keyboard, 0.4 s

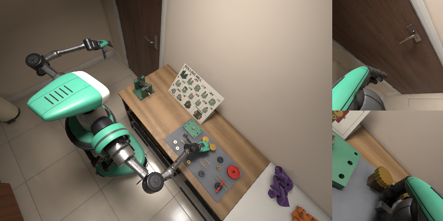R 367 1161 292, 27 96 -9, 87 -21 44, 11, tips 14 32 124, 24 58 126, 6 59 125, -10 40 64, -21 39 57. L -398 929 1002, 7 98 20, -35 21 -91, 96, tips 15 12 123, 21 -106 124, 4 -106 125, -13 -107 122, -28 -104 102. Base. Camera 1187, 7 88 46, 100 -7 0

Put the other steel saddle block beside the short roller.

R> r3 x11 ring 0 0 -5 little 0 1 -3
